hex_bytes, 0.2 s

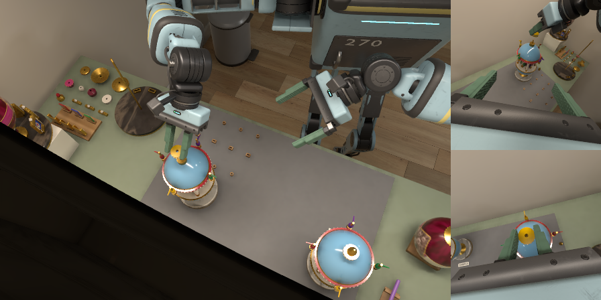R -184 731 335, -28 78 -56, -89 0 46, 30. L 81 707 387, -84 49 -22, -24 1 97, 110. Base. Camera 1051, -9 91 41, 100 9 0

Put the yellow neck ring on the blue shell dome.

7D380C82D800800800C6E800800800800800800000800800800
